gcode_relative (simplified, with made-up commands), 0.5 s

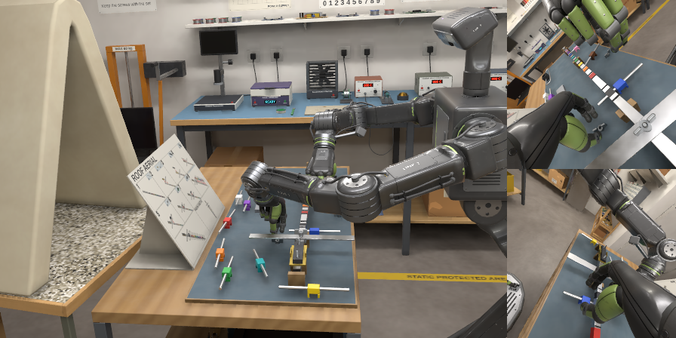R 403 13 126, -4 5 -100, 17 98 4, 32, tips 15 24 124, 24 70 126, 7 70 126, -10 40 66, -22 39 59. L 546 71 47, 0 0 -100, 17 99 0, 25, tips 15 -27 125, 24 -66 126, 6 -67 126, -10 -40 66, -21 -39 60. Base. Camera 378 1431 683, 15 -94 -31, -99 -14 -5

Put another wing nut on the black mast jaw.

T2 G91 G1 X-1.0 Y2.6 Z-20.8 A-0.7 B0.0 C-1.0 S24.3
